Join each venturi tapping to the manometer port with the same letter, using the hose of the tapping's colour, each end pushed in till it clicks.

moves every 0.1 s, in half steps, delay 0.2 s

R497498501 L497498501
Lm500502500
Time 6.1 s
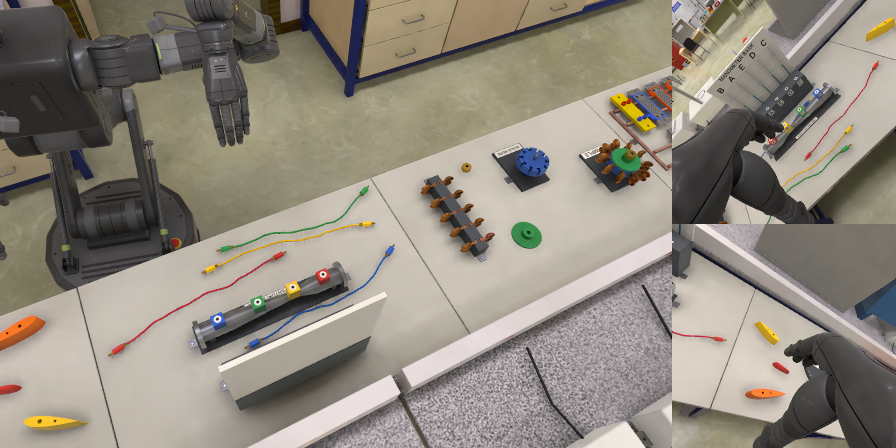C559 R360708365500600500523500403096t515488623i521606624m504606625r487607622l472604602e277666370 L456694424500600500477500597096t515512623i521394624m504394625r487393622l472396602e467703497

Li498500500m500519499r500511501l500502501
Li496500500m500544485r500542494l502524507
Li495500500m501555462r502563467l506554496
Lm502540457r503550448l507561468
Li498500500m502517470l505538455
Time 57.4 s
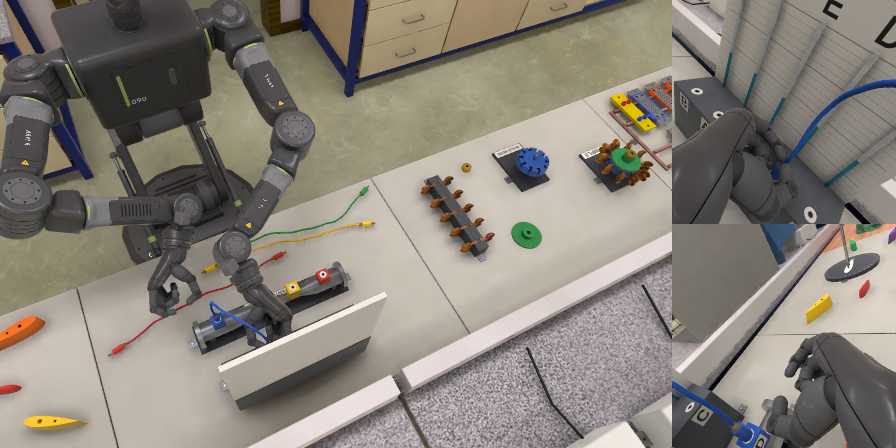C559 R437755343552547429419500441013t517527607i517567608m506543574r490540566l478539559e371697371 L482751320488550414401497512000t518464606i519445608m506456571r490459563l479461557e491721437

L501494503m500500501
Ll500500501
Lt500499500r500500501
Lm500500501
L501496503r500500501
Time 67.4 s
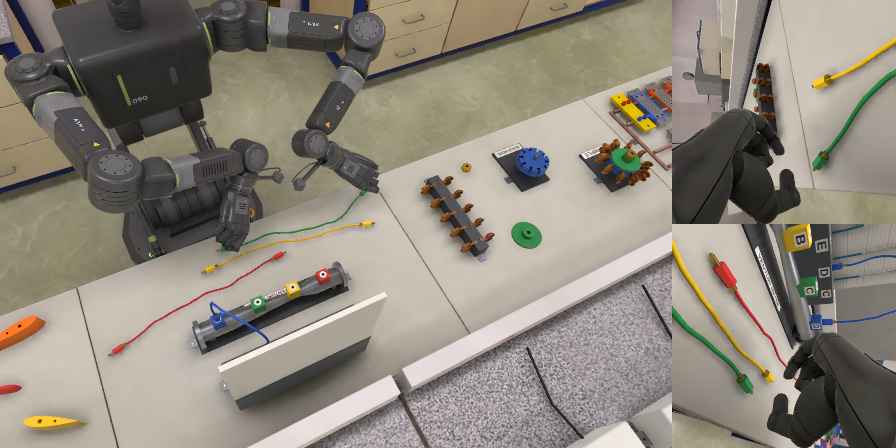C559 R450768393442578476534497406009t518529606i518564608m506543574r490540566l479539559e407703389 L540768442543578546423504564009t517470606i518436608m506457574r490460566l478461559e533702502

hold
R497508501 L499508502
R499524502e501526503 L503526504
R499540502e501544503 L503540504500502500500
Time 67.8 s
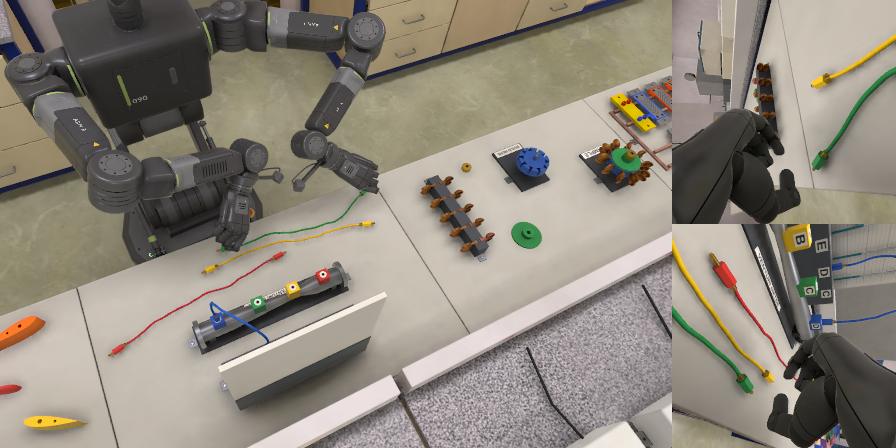C559 R450768393442578476534497406009t518529606i518564608m506543574r490540566l479539559e407703389 L540768442543578546423504564009t517470606i518436608m506457574r490460566l478461559e533701501

R499546502e500550504 L501546503
R499544502e498546504 L499542502
R499536502e497540505 L500534500
R496530503e496534505 L499528502
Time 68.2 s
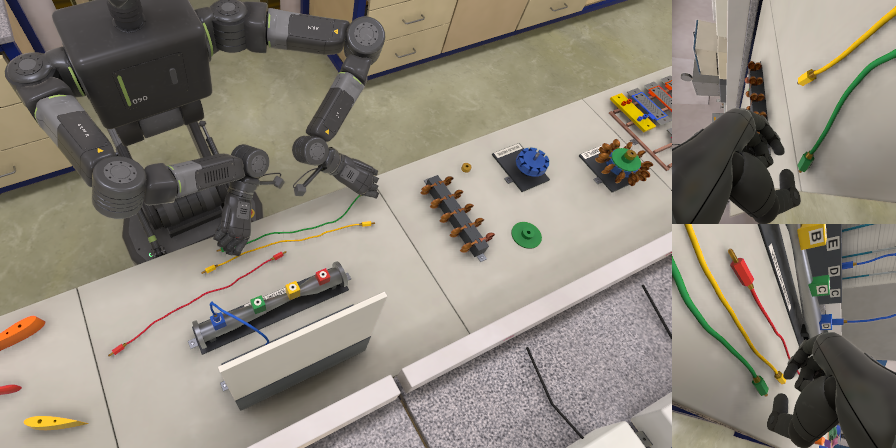C559 R450776394441577476534497406009t518529606i518564608m506543574r490540566l479539559e407711389 L541777442543578546424504565009t517470606i518436608m506457574r490460566l478461559e533705500

R497522501e496526505 L497522501
R497514501e496518503 L497514501499500502500
R497506501 L497506501
hold
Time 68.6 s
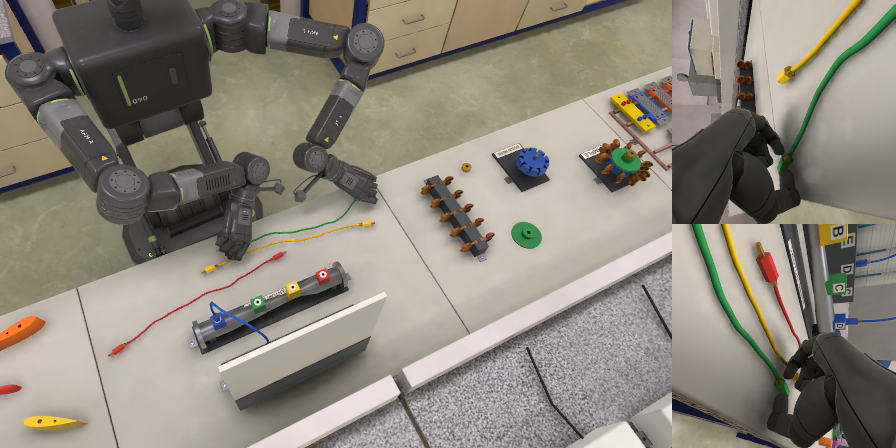C559 R450782394442578476534497406009t518529606i518564608m506543574r490540566l479539559e406716390 L541782442543578546424504565009t517470606i518436608m506457574r490460566l478461559e532707499

hold
Rt501504500i500495500 Lt501496501i500505501
R498502499
hold
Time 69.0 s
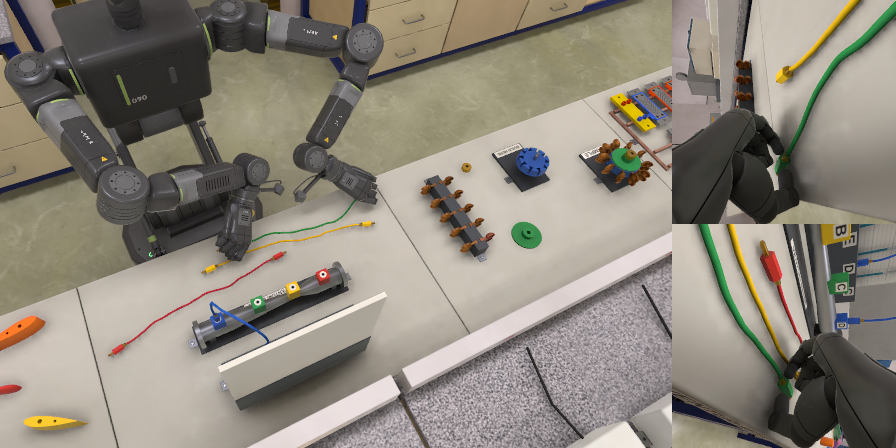C559 R450782394442578476534496406009t517530606i518564608m506543574r490540566l479539559e406717390 L541782442543578546424504565009t516470606i518436607m506457574r490460566l478461559e532707499

R497502501500498500500t501503501i501495500 Lt501498500i501505500
Li501506500
Rt501500500i501497499 Lt501498500
Rt501507496i501491495m500500498r500500498l500500498 Lt501497498i501505497m500500499r500499499l500500499
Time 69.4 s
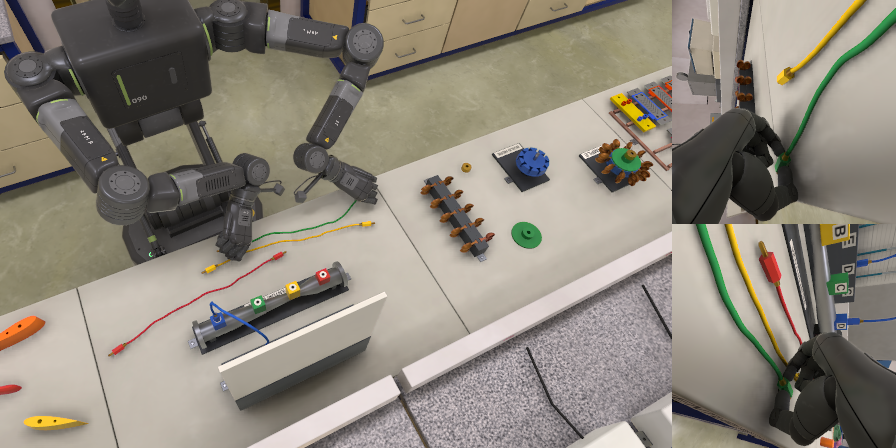C559 R450782394442578475534496406003t517534606i518560608m506543574r490540566l479539559e406717390 L541782442543578545424504565003t517466606i518438608m506457574r490460566l478461559e532707499

Rt502513493i503485492m500500497r500500497 Lt502491495i502511494m500500497r500500497l501500497
Rt502516492i503484491m500500497r500500497l501500497 Lt502486492i503515491
Rm500500497r500500497 Lt503486492m500500497r500500497l501499497
Ri503484491m500500497r500500497l501501498 Lt503486492i503515492m500500497r500500497l501499498
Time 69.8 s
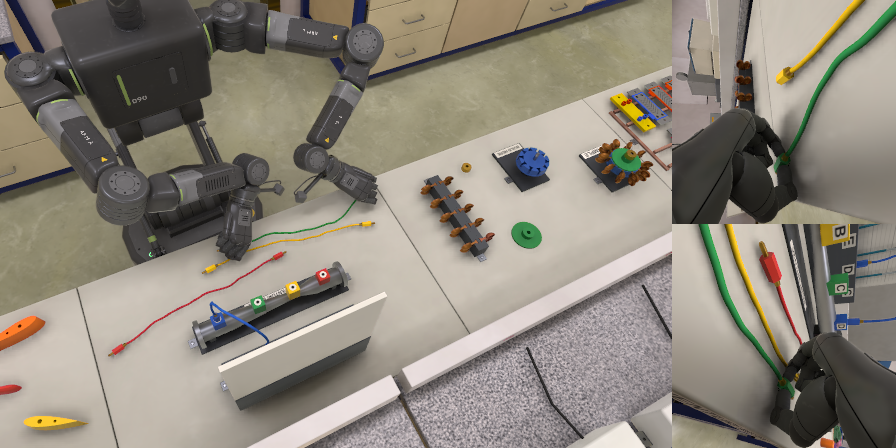C559 R450782394442578475535496406002t517535605i518559607m506543572r490540564l479539558e406717390 L541782442543578545424504565002t517465605i518440607m506457572r490460564l479461558e532707499

Rm500500497r500500497l501500498 Lt502486493i501515493m500500497l500500498
Rm500500497r500500497l500500498 Lm500500497r500500497l500500498
hold
Rt502515491m500500497r500501497l500500498 Lm500500497r500499497l500499498
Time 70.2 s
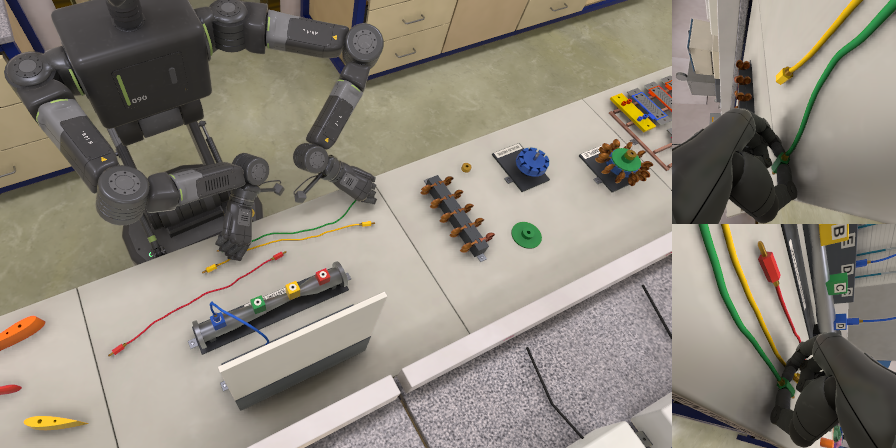C559 R450782394442578475534496406001t517535605i519559607m506543568r490540561l479540555e406717390 L541782442543578545424504565000t517464605i519441607m506456569r490460561l479460555e532707499

R496502503 L496504503
R497492501 L495494502t502486492m500500497r500499498l500499498
R497478501503500499500m500501498r499501499l500501499e502476496 L494480499
R495460496502500496500e497460488 L492460494497500501500
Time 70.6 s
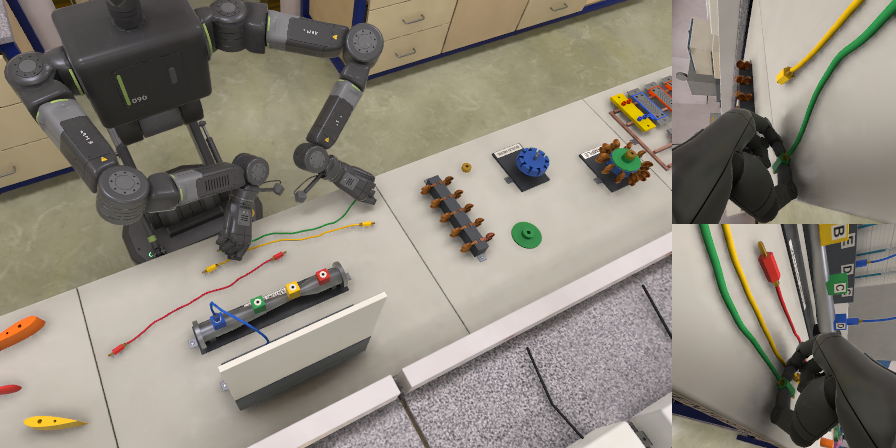C559 R450782394442578475534496406001t517535605i519559608m506543565r491541558l479540553e406717390 L541782442543578545424504565000t517464605i519441607m506456565r490459558l478459553e532707499

R493446492502502490500t502512494i502487493r500501499l500501499 L490444489491498505500t502489494i501510494m500499498r500499499l500499499
R487442485505502480500t501507497i500491496m500501499r500501498l500501499 L483440483482496511500t501494497i500506497
R485442480507504470500i498492496e444480459 L482440476471494515500m500499499r500499499
R481448474509504467500r500501499l500501499e431488455 L482446472466492517500t500494497r500499499
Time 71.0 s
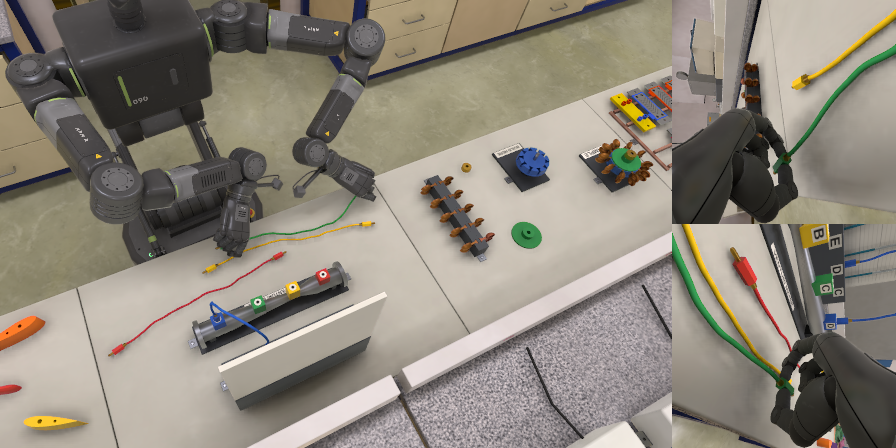C559 R449775393445580477534496406001t517535606i524558608m506545563r490542557l478541552e405711388 L540775440540581543423504564001t518465606i520442607m506456563r490459557l478458551e533705500

R479454470510504465500e426490455 L480454471465492519500i500505498r500498499
R478458466510504465500 L478458466462492520500
R477460463511504463500 L476460462462492520500
R476464462510504465500 L473462459463492518500
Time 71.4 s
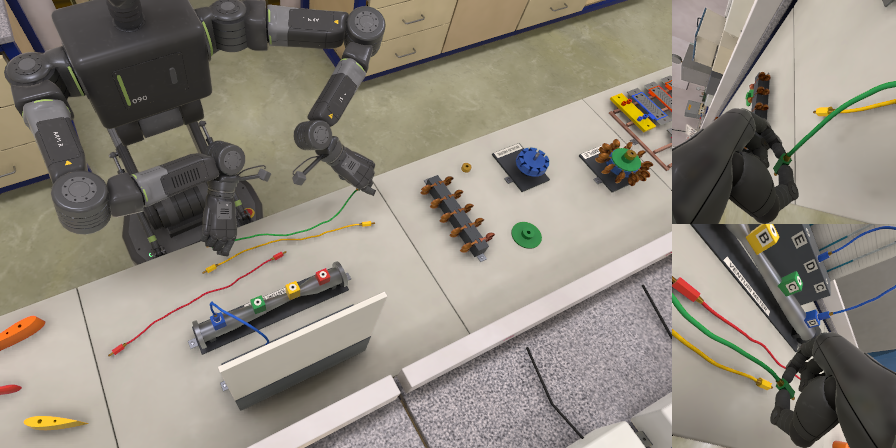C559 R447765388465592483530494405002t517534606i518558608m506545562r490543555l478542551e393707379 L536766434528593525420508559002t518465606i518441607m506455562r490457556l478458551e533701506

R472466461508504464500 L471466458465492519500e499494506
R473470459508504464500 L468470454465494519500e500490500
R474472457510504465500t500508496i502491495 L467470452462494520500e499494497
R472478456510504465500 L466476451463492518500
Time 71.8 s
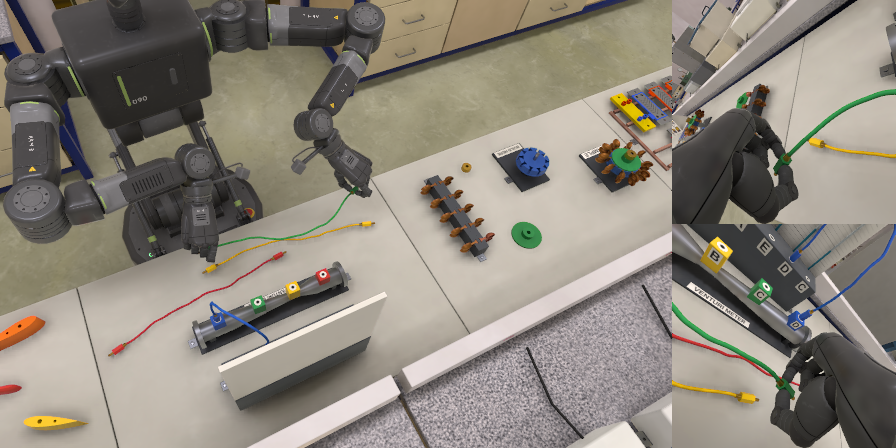C559 R443759380488599489526493404003t517534606i518558608m506545562r490543555l478542550e376705372 L530759425514599502415511552002t518465606i518441607m506455562r490457555l478458551e533701509

R473476454511504463500 L466478451462492520500
R472480456508504464500 L464482450465494519500
R472482456508504464500 L462482449465494519500
R472486456508504464500t499507496 L460484448465492519500
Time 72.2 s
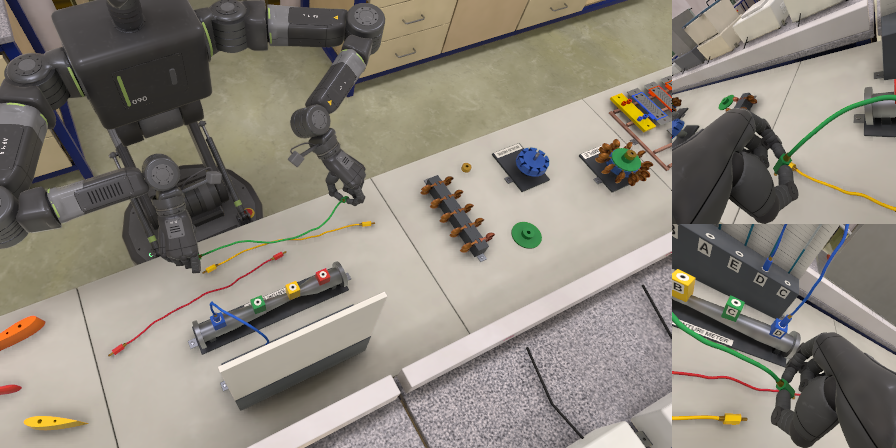C559 R439754372512599496522493403002t516534606i519558608m506545562r490543555l478542550e356706369 L524755414502597478411512544002t518465606i518441607m506455562r490457555l478458551e533701508

R472488456511504463500 L460486448462492520500
R473490459511504463500 L457490449462492520500
R476492462510504465500 L456492453463492518500
R477494465508504464500 L455494455463492518500e496524470
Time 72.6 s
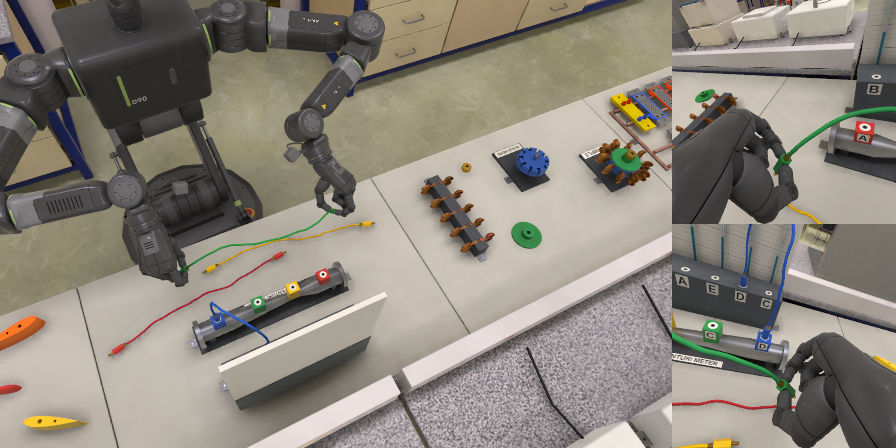C559 R435752363535594501518494402002t515534606i519558608m506545562r490543555l478542550e338709371 L516752403491589455408510537002t518465606i518441607m506455562r490457555l478458551e533703505

R478496466508504464500 L455496455462494520500e495524469
R479498468509506462500 L454498457462494520500
R480500471511506463500 L451500458465492519500
R484500468510504465500 L448498451465492519500
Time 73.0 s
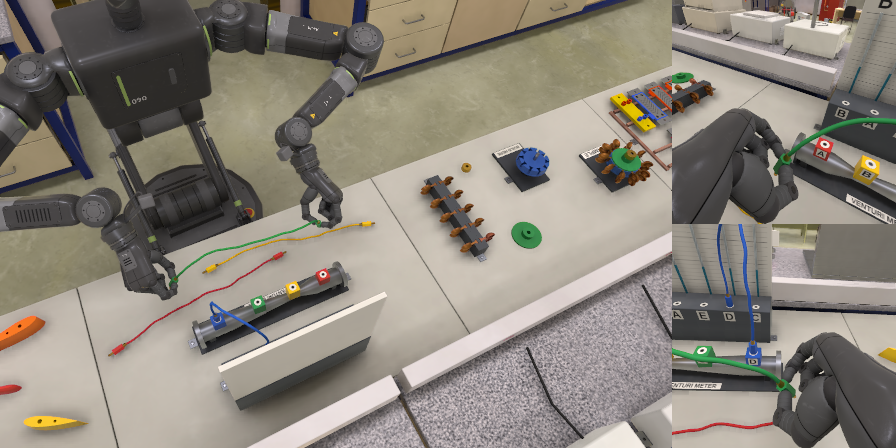C559 R432750356557582505514496401002t515534606i519558608m506545562r490543555l478542550e323712376 L507751393483573434405506531002t518465606i518441607m506455562r490457555l478458551e532708500

R486500463506502468500 L442496440467494518500
R491500458504502478500 L439494427474496512500e472560423
R496500456503502488500 L439492423486496507500e463564414
R502500459501502494500 L442494425e458550414
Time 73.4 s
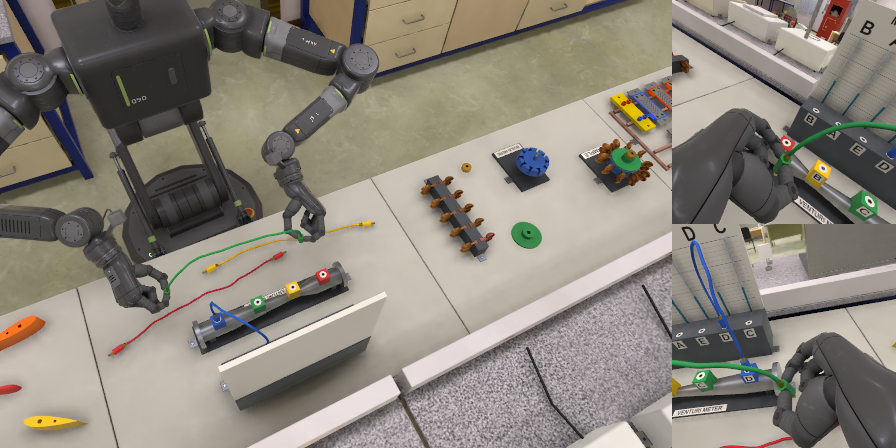C559 R429750348575566508511499401002t514534606i519558608m506545562r490543555l478542550e313716381 L495749380479553418403500525002t518465606i518441607m506455562r490457555l478458551e528719486

R504500462 L448494427e457528416
R505502465 L452496433e460512424
R504502467 L456498438e461508431
R505504469 L463502443e463506441
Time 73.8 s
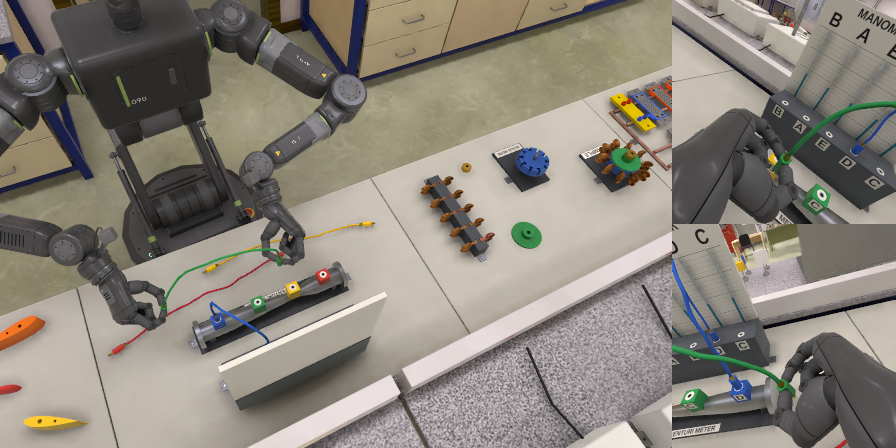C559 R430751341577564507510500400002t514534606i519558608m506545562r490543555l478542550e314716381 L485749367479551416403499524002t518465606i518441607m506455562r490457555l478458551e522726474

R506506474 L468506450
R506508478 L472508456
R506508483 L477512465
R504510486 L481518474
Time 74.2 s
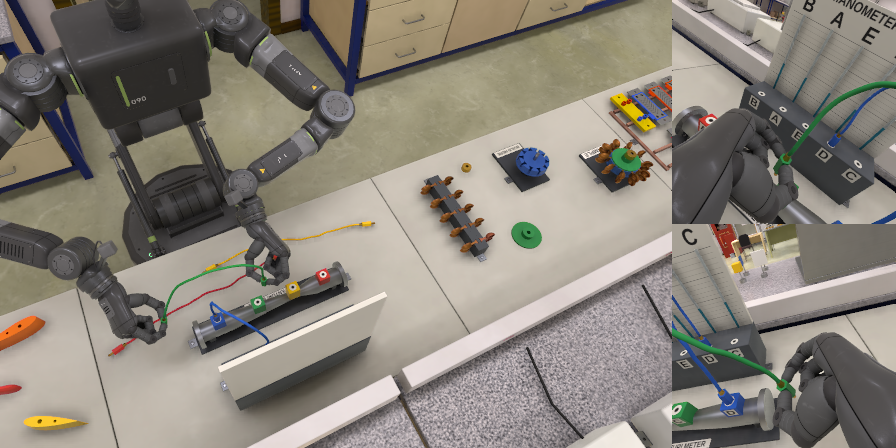C559 R431752335577564507510500400002t514534606i519558608m506545562r490543555l478542550e316716380 L478750355479551416403500524002t518465606i518441607m506455562r490457555l478458551e515727462

R504510491 L487520481
R502508496 L493520490e483526494
R502506501 L497516496e488528503
L499510502e492522503
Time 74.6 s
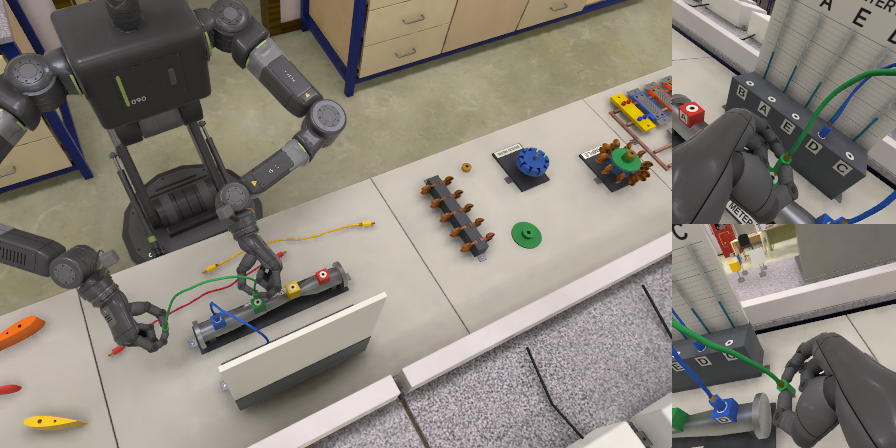C559 R432755332577564507510500400002t514534606i519558608m506545562r490543555l478542550e318717379 L474754350479551416403500524002t518465606i518441607m506455562r490457555l478458551e510730457

hold
hold
Lt500493496
hold
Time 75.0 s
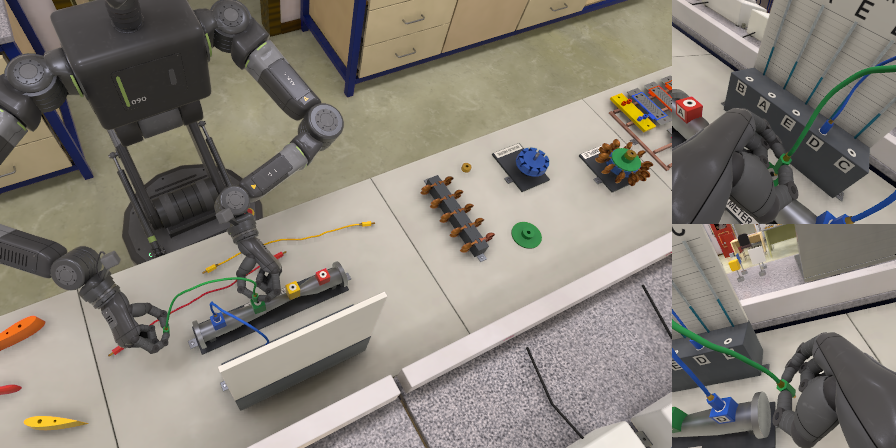C559 R432756332577564507510500400002t514534606i519558608m506545562r490543555l478542550e318717379 L474756349479551416403500524002t518465606i518441607m506455562r490457555l478458551e508734457

hold
hold
R503496504 L503498504
hold
hold
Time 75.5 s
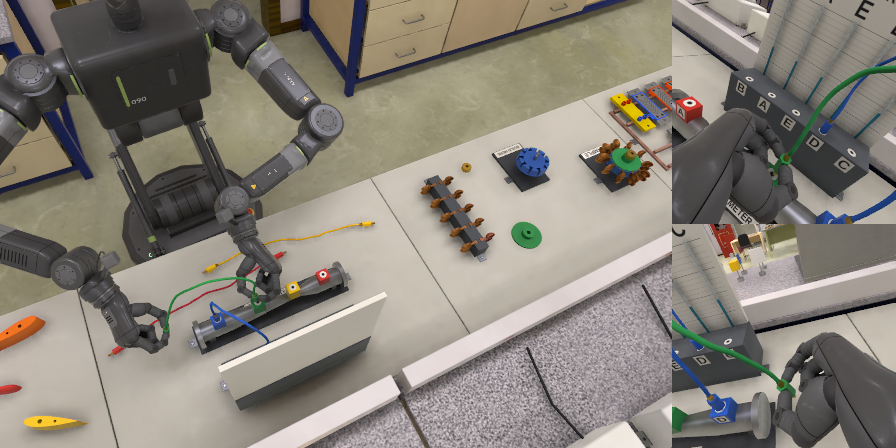C559 R432755332577564507510500400002t514534606i519558608m506545562r490543555l478542550e318717379 L474756349479551416403500524002t517465606i518441607m506455562r490457555l478458551e508734457

hold
L501498503
L503502504498502499500
L503504504
L501506503
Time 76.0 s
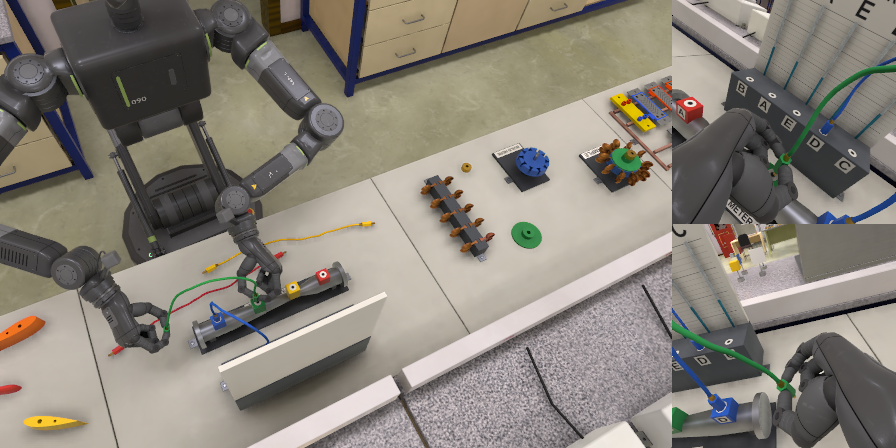C559 R432755332577564507510500400002t514534606i519558608m506545562r490543555l478542550e318717379 L474756349479551416403500524002t517465606i518441607m506455562r490457555l478458551e508734457

L502504501
L501506503
L501506503
L501508503
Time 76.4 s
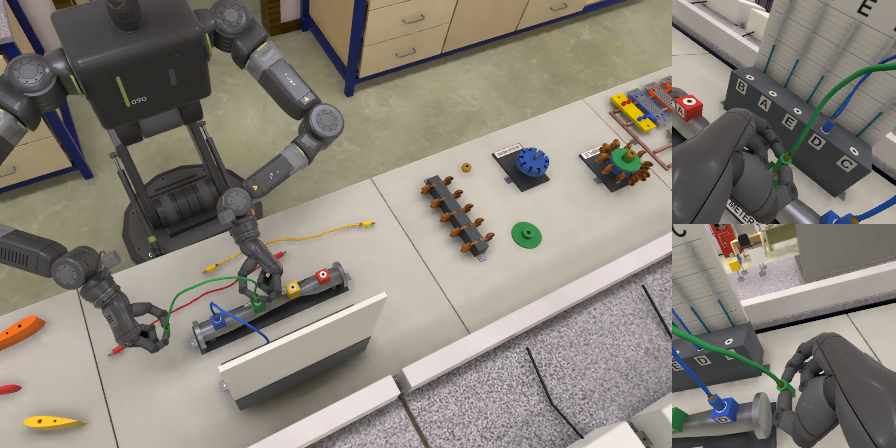C559 R432755332577564507510500400002t514534606i519558608m506545562r490543555l478542550e318717379 L475757349478550416403500525002t517465606i518441607m506455562r490457555l478458551e508735458

Lt500491495i501507497
Lt500490494i501508496
L499504502t500488493i502510496
Lt500487492i502511494
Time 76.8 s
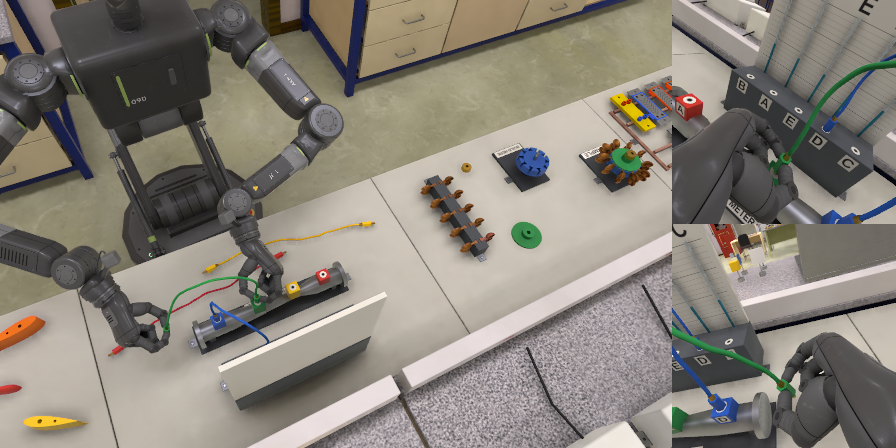C559 R432755332577564507510500400002t514534606i519558608m506545562r490543555l478542550e318717379 L475758349479550416403500525002t518465605i518441607m506455562r490457555l478458551e508735458

Lt501485491i503513493
hold
L499506502t501485491
L499510502
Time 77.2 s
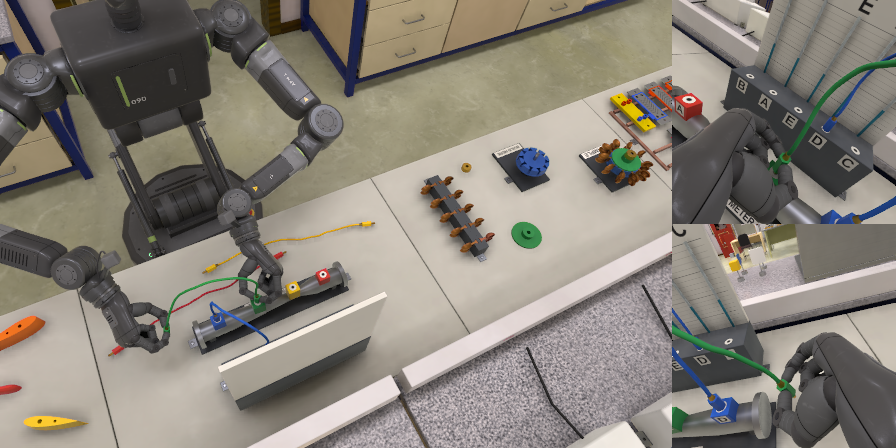C559 R432755332577564507510500400002t514534606i519558608m506545562r490543555l478542550e318717379 L475758349479550416403500525001t518465605i518441607m506455562r490457555l478458551e508735458

L499516502
L498518504
L500524504
L500528504e490524507
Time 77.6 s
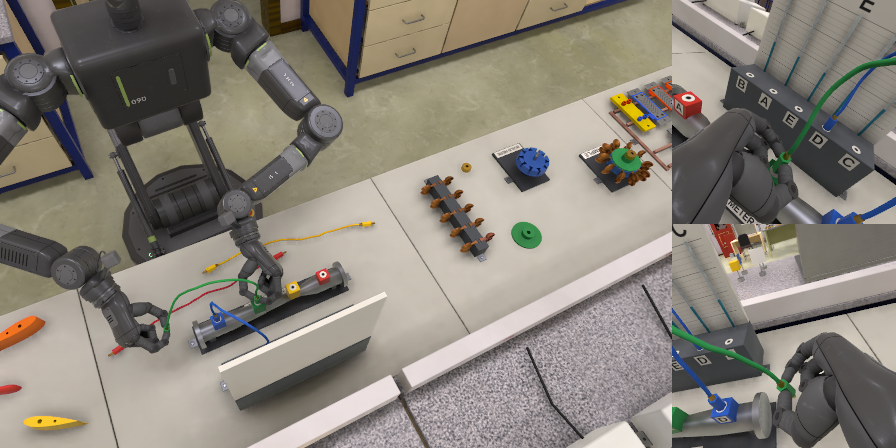C559 R432755332577564507510499400002t514534606i519558608m506545562r490543555l478542550e318717379 L475759349479550416403501525001t519464605i519441607m506455562r490457555l478458551e507736458

L498530504e488530508
Le488526508
L500522504
L500518504t500487494i503515492
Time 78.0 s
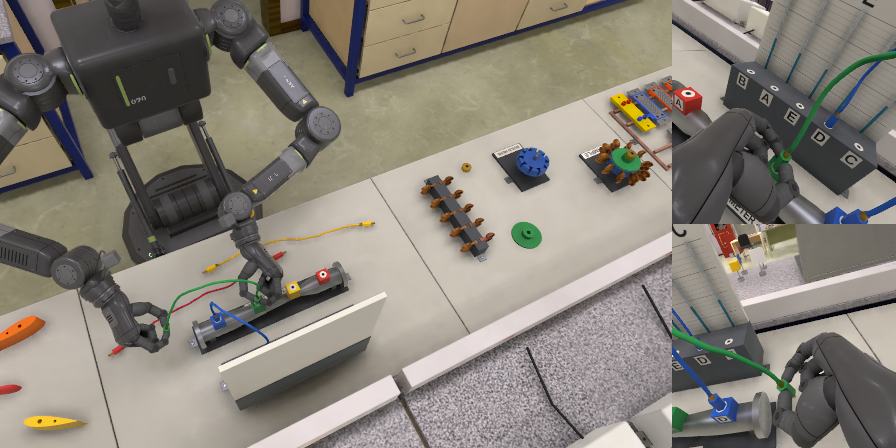C559 R432755332577564507510500400002t514534606i519558608m506545562r490543555l478542550e318717379 L474761349479549416403501525000t520464604i519441607m506455562r490457555l478458551e506739459

L500510504
L500506504
L500502504
L500500504
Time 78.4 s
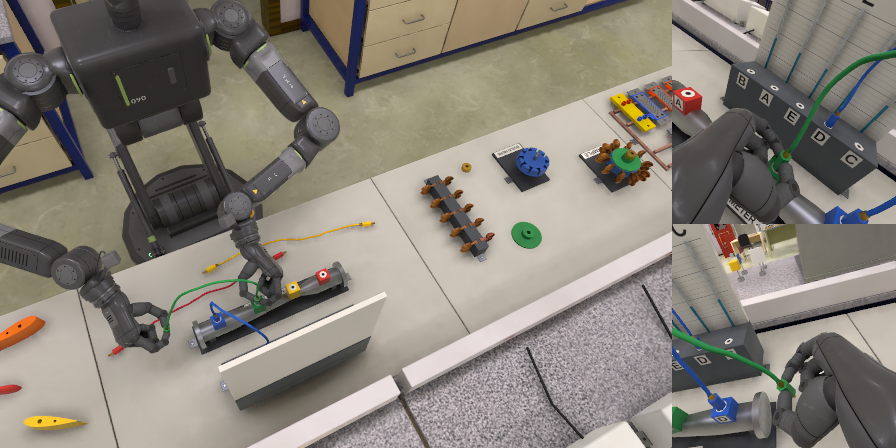C559 R432756332577564507510500400002t514534606i519558608m506545562r490543555l478542550e319717379 L474761349479550416403501525000t520464604i518441607m506455562r490457555l478458551e506740459

hold
hold
Lt500490495i502511493
Lt500496498i501504498
L499502502t500501500i500499500
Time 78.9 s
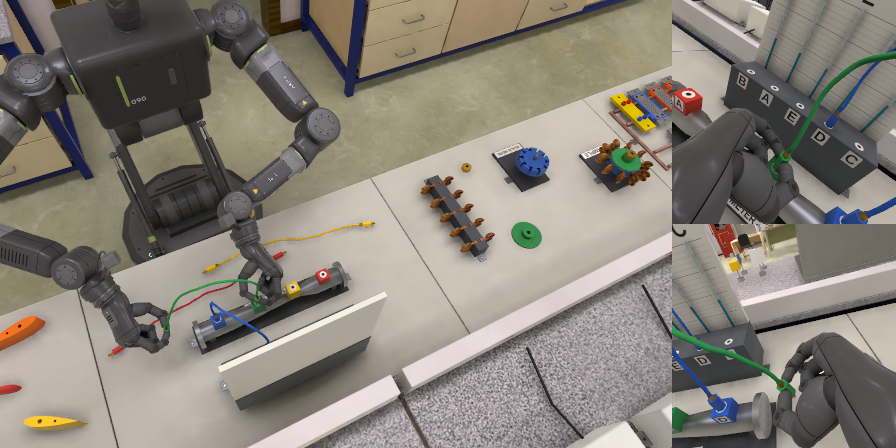C559 R432755332577564507510500400002t514534606i519558608m506545562r490543555l478542550e318717379 L474761349479550416403501525001t519464604i518441608m506455562r490457555l478458551e506740459

Lt500502500
Lt500502500i500498500
Lt500503501i500498500
Lt499506501i499494500m500500502r500501501l500501501
Lt499506501i499494500m500501506r500501502l501503503
Lt498504501i499496500m500502507r500502506l501503504
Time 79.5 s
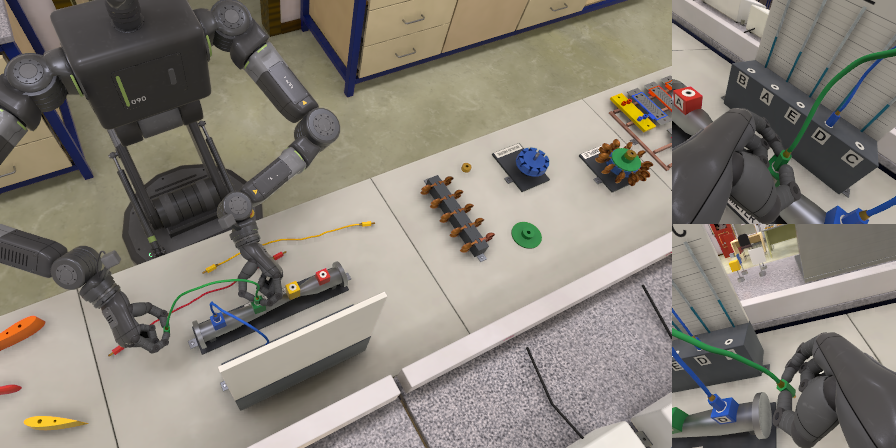C559 R432755332577564507510500400002t514534606i519558608m506545562r490543555l478542550e318717379 L474761349479550416403500525005t520467604i518439608m506455562r490457555l478458551e506740459

Lm500501507r500501504l501501505
Lm500500506r500501506l500500504
L501496503r500501505l500500502
Ll500500502
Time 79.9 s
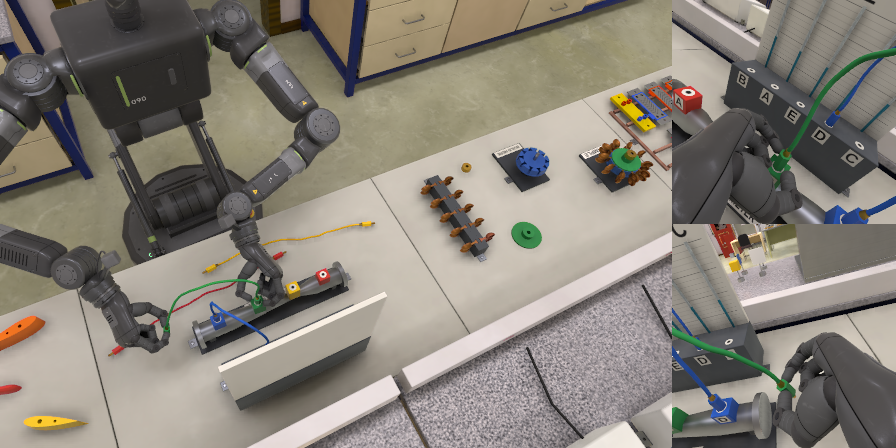C559 R432755332577564507510500400002t514534606i519558608m506545562r490543555l478542550e318717379 L474761349479550416403500525012t518472606i517433608m506457570r490459560l479461555e506740459

hold
L501496503m500500501r500500501l501500502
L500494504
L501492507
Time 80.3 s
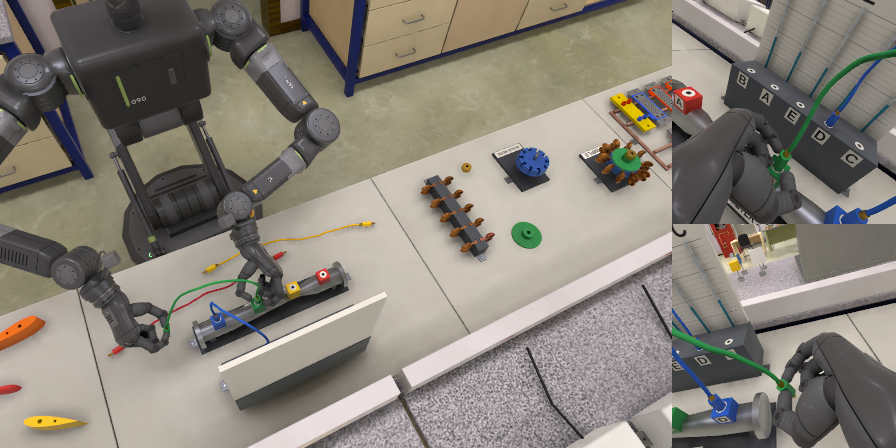C559 R432755332577564507510500400002t514534606i519558608m506545562r490543555l478542550e318717379 L474761349479550416403500525013t517472606i517433608m506457574r490460565l478461558e506740459

L505490513
L506488520
L507484528
R503494504 L507484532e518490517
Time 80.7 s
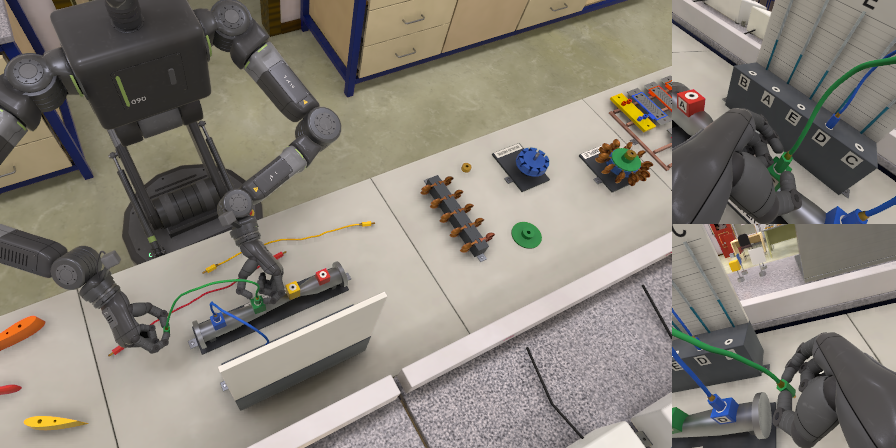C559 R432755332577564507510500400002t514534606i519558608m506545562r490543555l478542550e318717379 L475760350479550416403500525013t517472606i517433608m506457574r490460566l479461559e507740460

R506482501 L516484527e521488516
R515466496 L523484522501500498500e521486516
R534456489501500498500 L536486512505500498500
R553452481500502496500 L544486505507500499500
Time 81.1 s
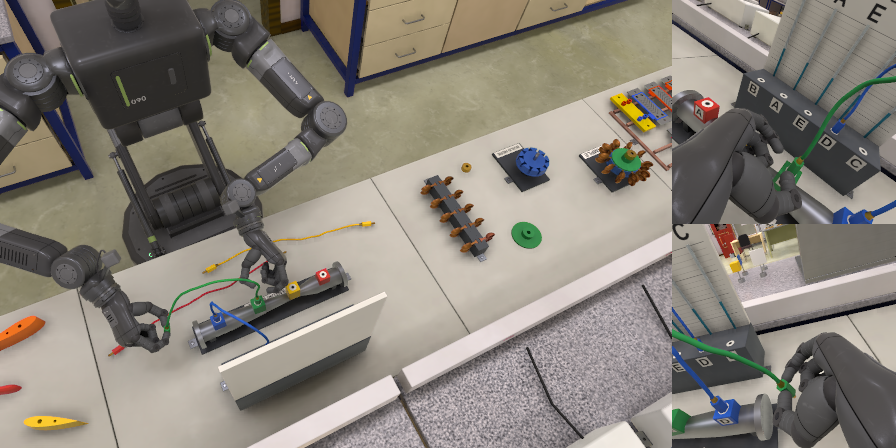C559 R432753332577564507510499400002t514534606i519558608m506545562r490543555l478542550e319717379 L477757356479550416403500525013t517472606i517433608m506457574r490460566l479461559e510738463

R569458475501504494500 L548490496509500500500
R576466469501504494500 L547492489508500497500
R578476470501502494500 L541492484508500497500
R573484470501502494500 L533494480507500499500e502480490
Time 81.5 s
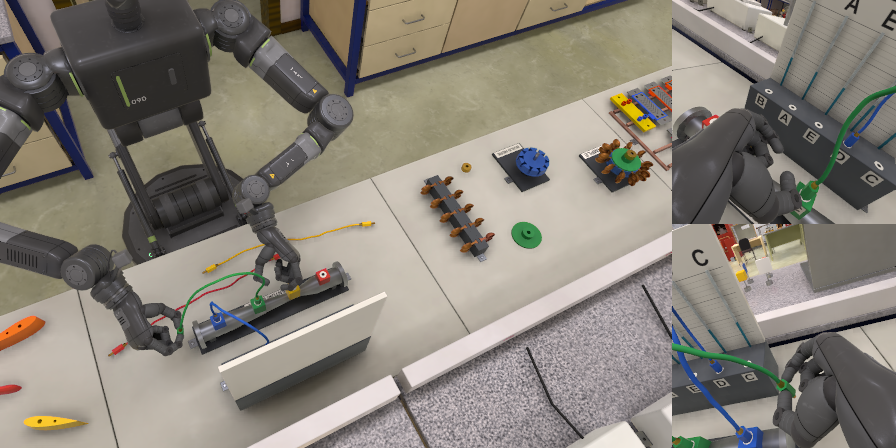C559 R443745327579561507508500400002t514534606i519558608m506545562r490543555l478542550e326715375 L485755356479555419403500525013t517472606i517433608m506457574r490460566l479461559e514735466

R567492474500502496500t501509496i502490494 L526494481507500499500e500480487
R565496475500504496500t501508497 L521494479505500498500e497482483
R556502480500504496500t501509496 L516494479505500498500
R550506482498502495500t502510495i501489493 L514496480505498498500
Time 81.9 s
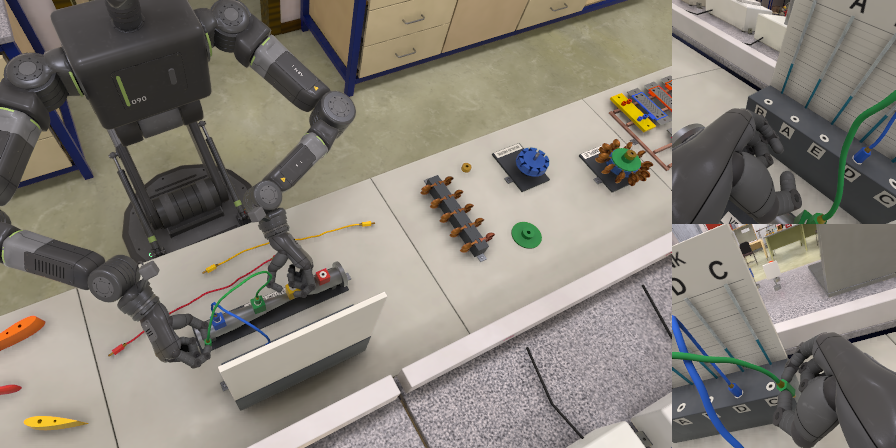C559 R458743321581559506508500400002t514535606i520558608m506545562r490543555l478542550e341716371 L492754352480559422403500525013t517472606i517433608m506457574r490460566l479461559e515731465

R543510484498502495500t502509496i500490494 L511494481505498498500
R537514486500502496500t502506497i499492495 L506496483507500499500
R527518490 L502496486
R518520495 L502498490504500500500
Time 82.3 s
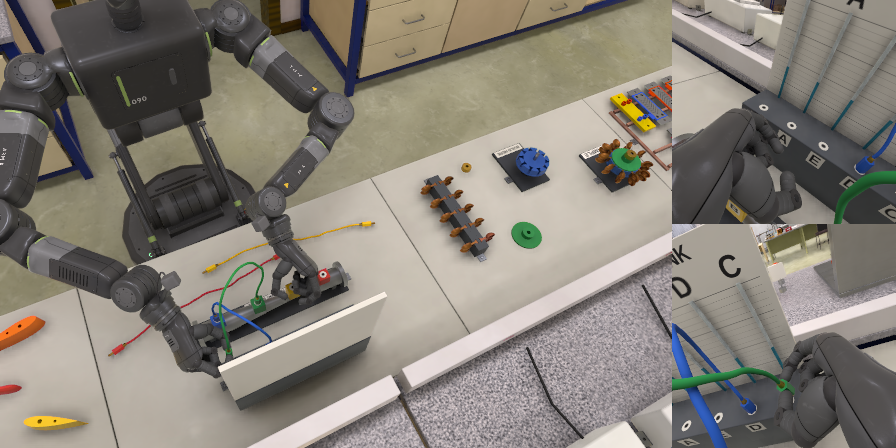C559 R467745317583556505506500400002t514535605i520558608m506545562r490543555l478542550e352717371 L494754347481562424403500524013t517472606i517433608m506457574r490460566l479461559e514729461

R510520498i502491495
R504516500 L501498498
hold
hold
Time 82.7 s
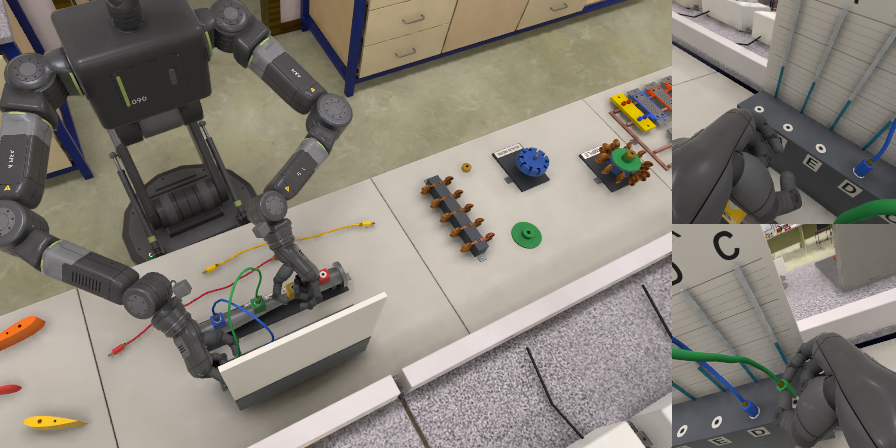C559 R471749315583555505506500400002t514535606i518558608m506545562r490543555l478542550e358720371 L495754345481564426403500524013t517472606i517433608m506457574r490460566l479461559e512728459

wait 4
L497498501
hold
R499498502
hold
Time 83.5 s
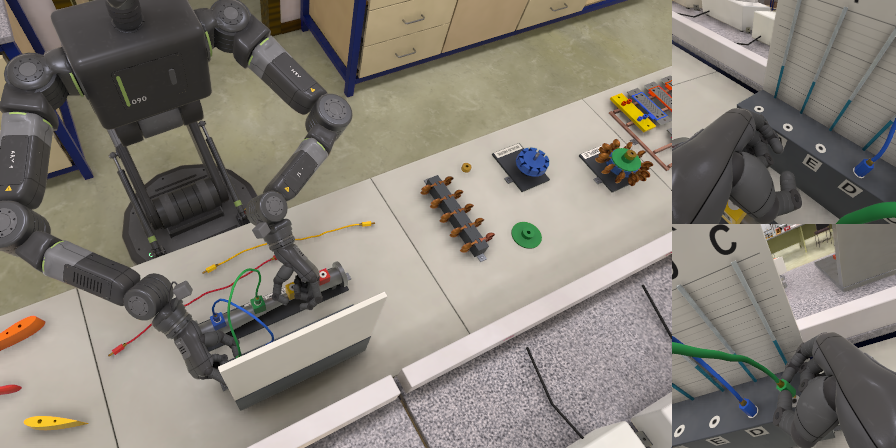C559 R471750315583555505506500400002t514535606i519558608m506545562r490543555l478542550e358720371 L495755345481564426403500524013t517472606i517433608m506457574r490460566l479461559e512728459

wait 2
R501498503506504496500
R501500503513510495500
R500502504518512495500
R500500504518510495500
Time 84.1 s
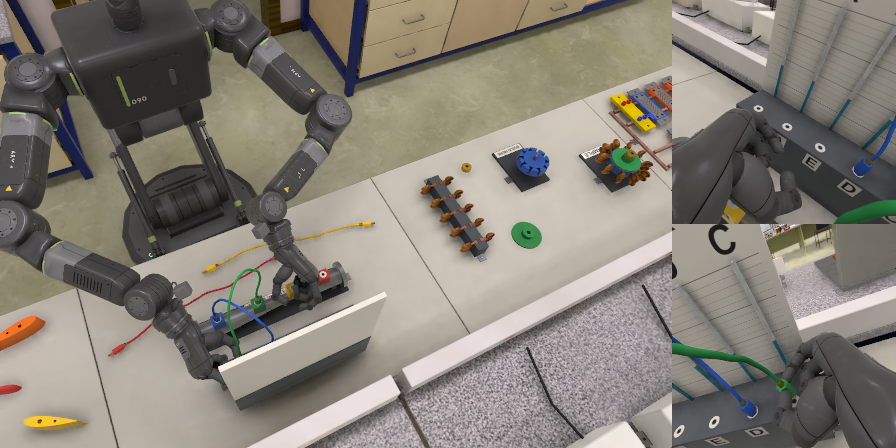C559 R471750315584555505505501400002t514535606i519558608m506545562r490543555l478542550e358721371 L495755345481564426403500524013t517472606i517433608m506457574r490460566l479461559e512728459

R499500502511506496500
R499504502
R499506502
R499506502
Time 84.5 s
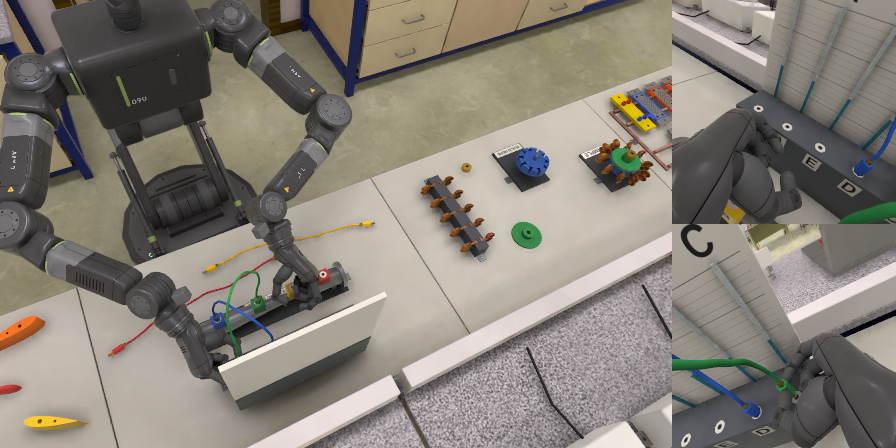C559 R471750316586551505498512401002t514535606i519558608m506545562r490543555l478542550e359722372 L495755345481564426403500524013t517472606i517433608m506457574r490460566l479461559e512728459

R499508502
R499512502
R499514502t501507497i502490494
R499514502t501509496i502489493 L499498502
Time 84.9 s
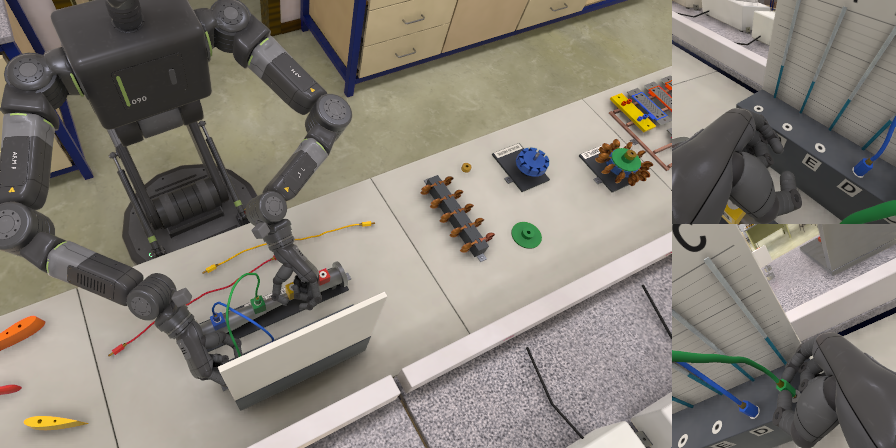C559 R471752315586551505498512401002t515535606i519558608m506545562r490543555l478542550e359722372 L495755345481564426403500524013t517472606i517433608m506457574r490460566l479461559e512728459

Rt501511495i502488492
Rt501513494i501487492
Rt501515492
Rt501517491
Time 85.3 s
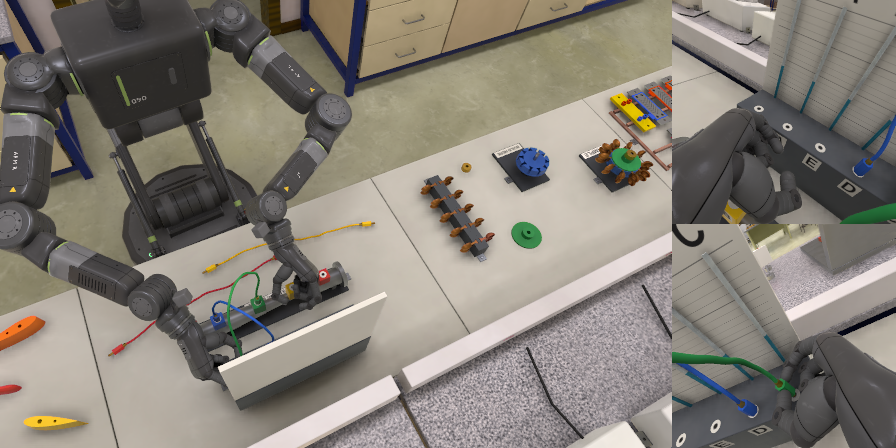C559 R471753315586551504498511401002t515534606i522557608m506545562r490543555l478542550e360723372 L495755345481564426403500524013t517472606i517433608m506457574r490460566l479461559e512728459

Rt503516491i502484489
R495514502502502501500i503483488
hold
R495514502
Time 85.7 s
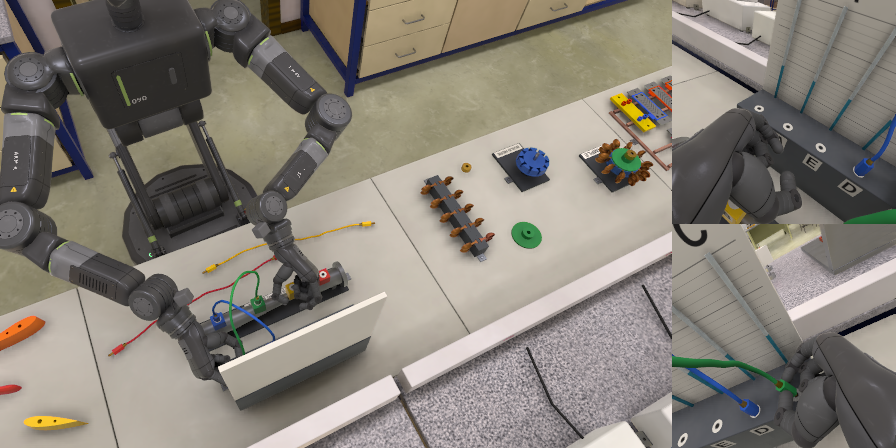C559 R472752316586551505499511401002t513535606i519558608m506545562r490543555l478542550e360723372 L495755345481564426403500524013t517472606i517433608m506457574r490460566l479461559e512728459

R495516502
R495520502
R495522502
R495524502
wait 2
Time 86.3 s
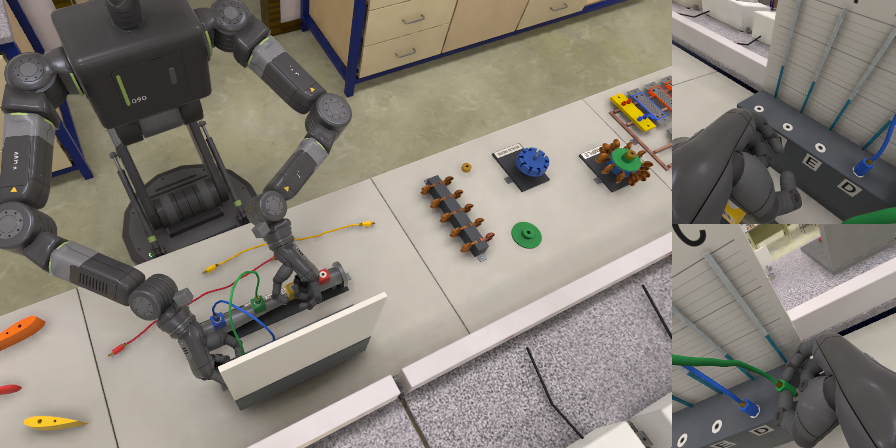C559 R472752316586551504498511401002t514535606i519558608m506545562r490543555l478542550e360723372 L495754345481564426403500524013t517472606i517433608m506457574r490460566l479461559e512728459

R495516502t504512494i502488493
R495510502t501503498i500496498e499496497
R496502500t500499500i499501500
R497498501t499500500i497501500
R497496501t499499500i499501500
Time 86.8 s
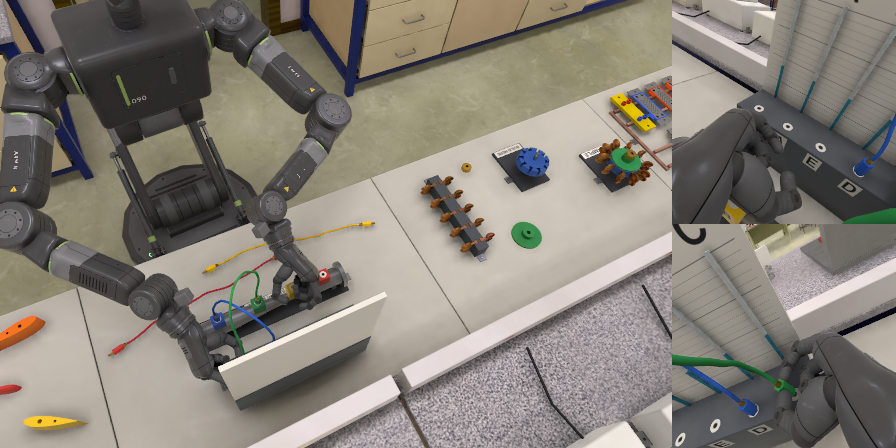C559 R472753316585552504498511401002t515535606i521558609m506545562r490542555l478542550e360722372 L495755345481564426403500524013t517472606i517433608m506457574r490460566l479461559e512728459

Rt499498500i499502500
Rt499494501i500505500
Rt499494501
Rt500496500
